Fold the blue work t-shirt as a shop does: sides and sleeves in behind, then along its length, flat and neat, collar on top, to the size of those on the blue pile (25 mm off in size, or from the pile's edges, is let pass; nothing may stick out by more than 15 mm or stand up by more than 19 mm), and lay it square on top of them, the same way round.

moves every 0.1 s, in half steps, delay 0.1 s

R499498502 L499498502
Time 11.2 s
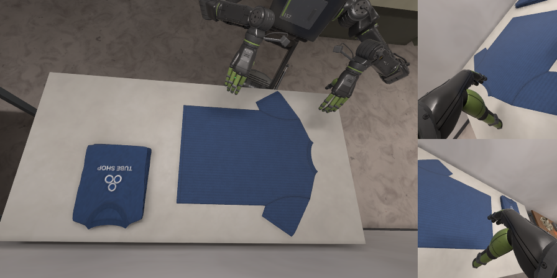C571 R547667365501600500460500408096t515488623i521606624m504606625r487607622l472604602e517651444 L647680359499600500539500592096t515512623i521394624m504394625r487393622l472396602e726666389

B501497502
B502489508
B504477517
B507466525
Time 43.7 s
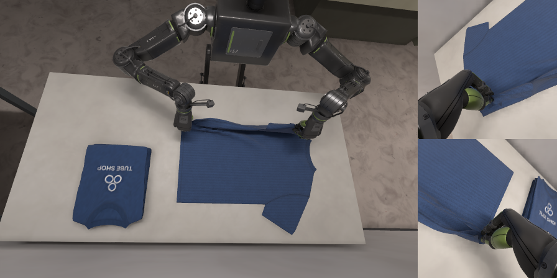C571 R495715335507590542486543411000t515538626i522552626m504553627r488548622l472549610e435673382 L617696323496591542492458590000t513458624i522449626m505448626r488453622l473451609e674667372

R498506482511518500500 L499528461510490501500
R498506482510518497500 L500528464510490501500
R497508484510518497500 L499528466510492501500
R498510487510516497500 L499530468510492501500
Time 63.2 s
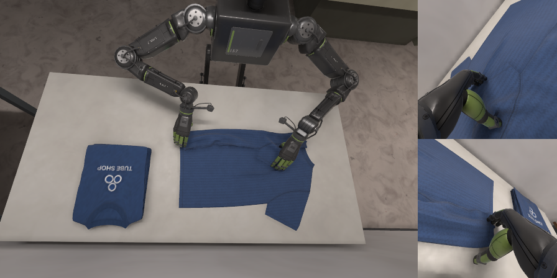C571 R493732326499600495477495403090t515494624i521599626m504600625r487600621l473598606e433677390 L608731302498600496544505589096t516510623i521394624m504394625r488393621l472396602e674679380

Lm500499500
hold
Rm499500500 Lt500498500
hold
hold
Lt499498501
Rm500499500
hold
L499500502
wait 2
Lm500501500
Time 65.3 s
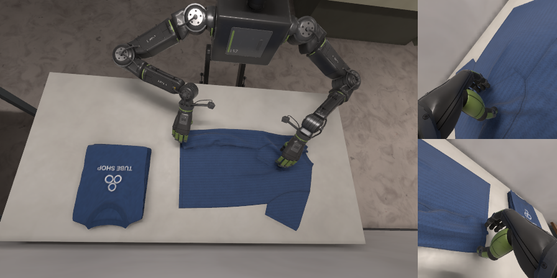C571 R493720324500600499475499403049t515514624i521579626m504578625r487578621l472579609e432673387 L608721301499600500541501591049t515485625i521421625m504420625r488420622l472419609e673676377

R495452454511510498500t500507499i500494499m500498499 L502454469512482496500t500494500i500505500m500501500r500506500l500505500
R495452441511510498500t500501500i500499500m500499500e522484450 L503452461512482496500t499500500i500501500m500501500r500503500l500501500
R495452435512508496500t500501500i500501500 L502452458510484497500t499500500m500501500r499500500
R494454432510508497500 L503454456510484497500t500502500r500498500l500498500
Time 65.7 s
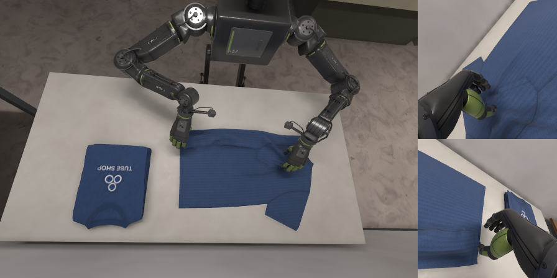C571 R492710312503600508468509405044t515517624i521576626m504577625r487578621l472579609e437670377 L608711293502600508528492596045t515483624i521424625m504422625r487424622l472421609e667673367

R495458435507508498500 L504458459508486496500
R495464441507506498500 L503464463507488498500
R496476463 L502476477
R498490487500502500500 L500490494501498498500e494488492
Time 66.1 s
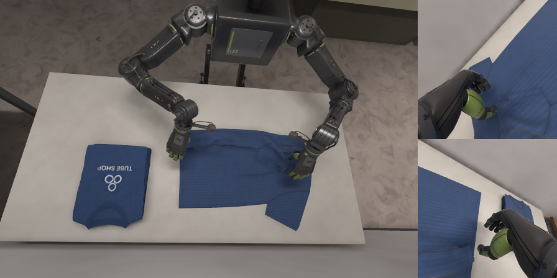C571 R491703300505599514465514408045t515517624i521577626m504577625r487578621l472579609e443668368 L609703284502599514520486597046t515484625i521423625m504423625r488423622l472420609e661670360

L501496503
hold
hold
R501500504498494499500 L506500508499504502500
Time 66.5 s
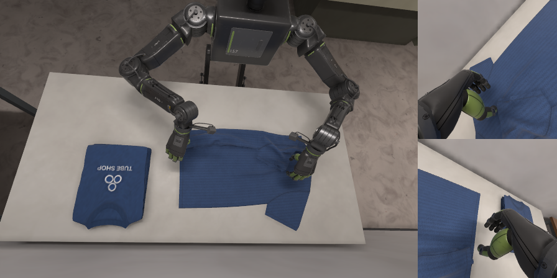C571 R491703300505599513464514408045t515517624i521577626m504577625r487578621l472579609e443668368 L609703285503599514519486597046t515484625i521423625m504423625r488423622l472420609e661669359

R502502511498488499500 L513502517497508501500
R502502518497484501500 L516502527497512501500
R503502520496480501500 L518502532497514501500
R503504520496476499500 L520502533497516501500
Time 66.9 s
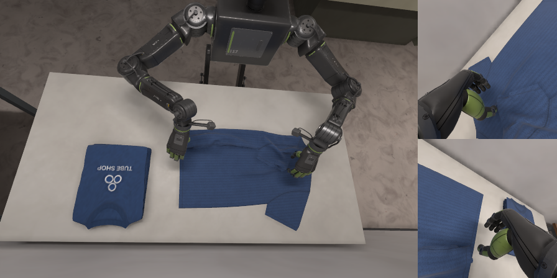C571 R492704303503599511478512403045t515517624i521577626m504577625r487578621l472579609e440668372 L613704290503599511529488595046t515484625i521423625m504423625r488423622l472420609e667669365

R503504520496476499500 L522506533497518501500
R505506521496474499500 L522506533497518503500
R505506523496472499500 L523506538497520503500
R505508523496470499500 L523506538497520503500
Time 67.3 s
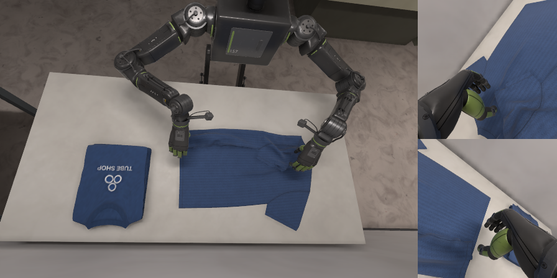C571 R492706307502600509495509401045t515517624i521577626m504577625r487578621l472579609e436668377 L617706297503600509541491591046t515484625i521423625m504423625r488423622l472420609e674669373

R504510525496470499500 L525508538497522503500
R504510525496468499500 L525510538497522501500
R504510525496468501500 L523510538497522501500
R505512523494468500500 L521510537495524502500
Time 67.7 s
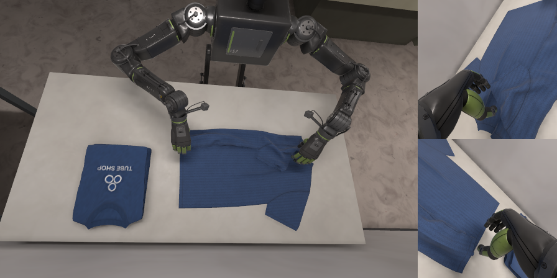C571 R493708312500600507520506402045t515517624i521577626m504577625r487578621l472579609e433668384 L623708305503600506556493583046t515484625i521423625m504423625r488423622l472420609e680668382

R504514525494466498500 L521512537495524502500
R504512525496464499500 L522512535497524503500
R503512522496464499500e488490521 L520514535497526503500
R503514522494464498500e488488523 L518514532497526503500
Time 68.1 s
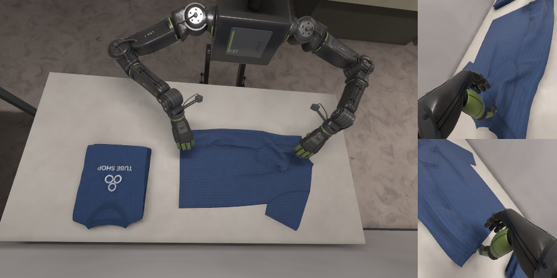C571 R495712317499600502548502412045t515517624i521577626m504577625r487578621l472579609e430667389 L628712313501600502572498569046t515484625i521423625m504423625r488423622l472420609e684665391

R503516522494464498500 L517514529497524503500
R505516523496464499500 L515516529497524503500
R503516522498466499500 L513516528497526501500
R503518522498466499500 L513516528499528502500
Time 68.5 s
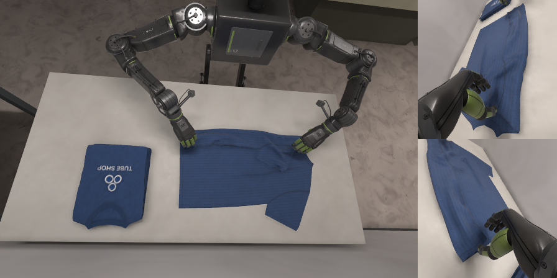C571 R495715321500600500568500426045t515517624i521577626m504577625r487578621l472579609e428666393 L631716318500600500583500556046t515484625i521423625m504423625r488423622l472420609e686663397

R503518522498466499500 L512518527499526502500
R503518520499466497500 L513518524499526502500
R502518520499466497500 L511518523500526500500
R502518518498468499500 L508518520500524500500
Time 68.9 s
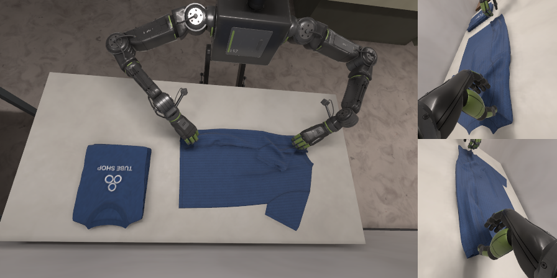C571 R496720325502600499584498446045t515517624i521577626m504577625r487578621l472579609e428667394 L633720323498600499592502538046t515484625i521423625m504423625r488423622l472420609e686663398

R502520513498468499500 L505520517499522502500
R503520510500472500500 L504520512499520502500
R502520507500476500500 L504520508500518500500
R500520506500482500500 L502520505500512500500
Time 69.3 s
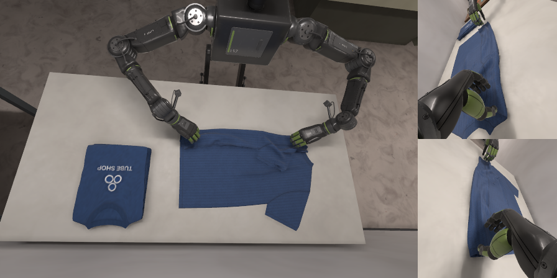C571 R497724327502600499594498466045t515517624i521577626m504577625r487578621l472579609e429670393 L635725326498600499597503523046t515484625i521423625m504423625r488423622l472420609e686666398

R498522506500490500500 L501518504500506500500
R499520504500494500500 L501518504
R499518504500496500500 L501516504500502500500
R499518502500496500500 L501516504500504500500
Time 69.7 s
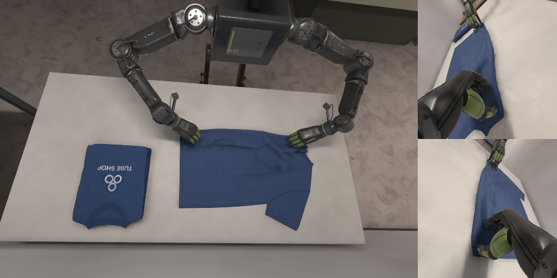C571 R497729328502600500596498472045t515517624i521577626m504577625r487578621l472579609e430672392 L635729326497600500598503520046t515484625i521423625m504423625r488423622l472420609e685667397

R499518502498496499500 L499514502
R499510502 L499510502
R499502502500498500500
hold
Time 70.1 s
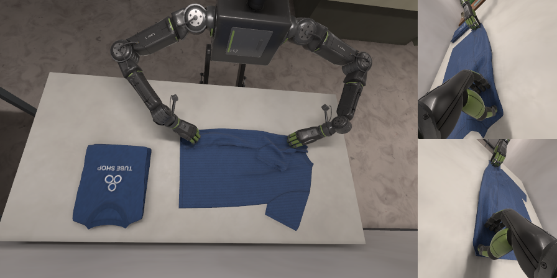C571 R497732328503600499596497474045t515517624i521577626m504577625r487578621l472579609e430673392 L635731326497600499598503519045t515484624i521424625m504423625r488423622l472420609e685668397

hold
R500502506 L502500507
R500500513500502500500 L504500514t500499500
R500500517 L503500520m500501500
